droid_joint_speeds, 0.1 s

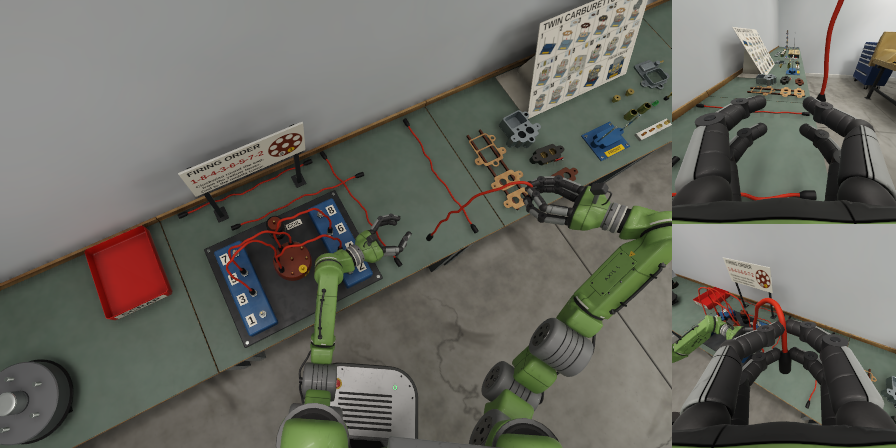R joints 31 49 76 8 124 -136 91, 618 -253 521, 45 79 -40, 87 -49 0, 0, tips 18 -5 145, 18 8 147, -18 13 146, -18 -11 146. L joints -1 -14 52 75 87 -71 51, 614 -10 210, 58 -81 -12, -81 -59 0, 40, tips 18 28 146, 18 -28 146, -18 -28 146, -18 28 146. Torso joints 620. Base. Camera 223 187 1354, 32 0 -95, 7 -100 3

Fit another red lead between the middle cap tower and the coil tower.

[0.00, 0.00, 0.01, 0.00, 0.01, 0.00, 0.00, 1.00, 0.000, 0.000, 0.000, 0.000, 0.000, 0.000, 0.000, 0.000, 0.000, 0.000, 0.000, 0.000, -0.04, 0.08, -0.14, -0.12, 0.09, 0.09, -0.24, 0.68, 0.000, 0.000, 0.000, 0.000, 0.000, 0.000, 0.000, 0.000, 0.000, 0.000, 0.000, 0.000, 0.000, 0.000, 0.000, 0.00]
